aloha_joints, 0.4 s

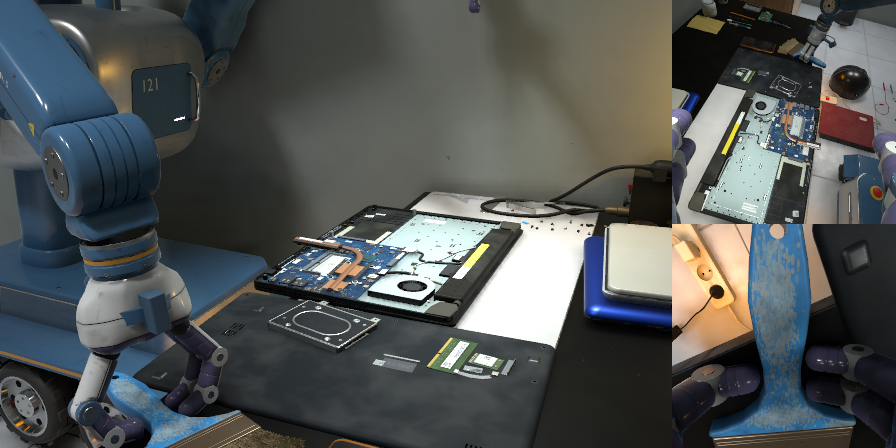R joints 129 43 63 -24 -54 -93, 581 -556 0, 12 2 -99, 35 93 7, 29, tips 0 -24 129, 12 22 130, -12 22 130. L joints 150 2 66 54 -82 5, 613 52 364, 9 -82 -57, -98 -18 11, 126, tips 0 75 145, 12 -74 147, -12 -74 147. Torso joints 188. Camera 936 -958 349, -40 86 -31, 91 42 -1
[2.618, 0.038, 1.156, 0.940, -1.424, 0.079, 1.00, 0.000, 0.075, 0.145, 0.012, -0.074, 0.147, -0.012, -0.074, 0.147, 2.246, 0.748, 1.095, -0.417, -0.942, -1.616, 0.23, 0.000, -0.024, 0.129, 0.012, 0.022, 0.130, -0.012, 0.022, 0.130, 0.188]

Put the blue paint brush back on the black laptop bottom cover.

[2.618, 0.037, 1.155, 0.941, -1.424, 0.079, 1.00, 0.000, 0.075, 0.145, 0.012, -0.074, 0.147, -0.012, -0.074, 0.147, 2.244, 0.751, 1.093, -0.414, -0.942, -1.620, 0.17, 0.000, -0.021, 0.128, 0.012, 0.016, 0.130, -0.012, 0.017, 0.130, 0.188]
